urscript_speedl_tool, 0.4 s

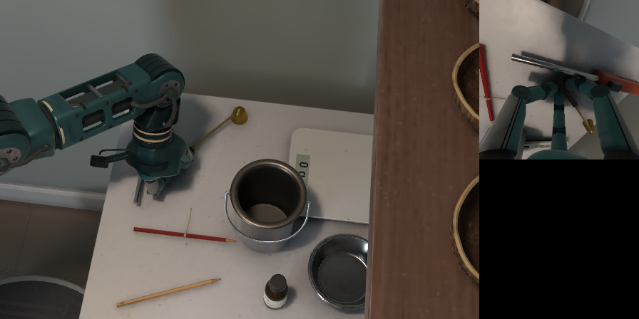R -104 1168 558, 10 98 15, 30 -18 94, 12, tips 0 -12 151, 18 11 153, -9 5 154. Camera 1183, 2 90 45, 100 -2 0

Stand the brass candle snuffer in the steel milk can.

speedl(in_tool([0.000, 0.007, -0.040, 0.00, 0.00, 0.00]), a=5)
rq_move(227)
set_thumb([0.000, 0.060, -0.037])
set_index([-0.075, -0.046, -0.056])
set_middle([0.072, -0.040, -0.064])
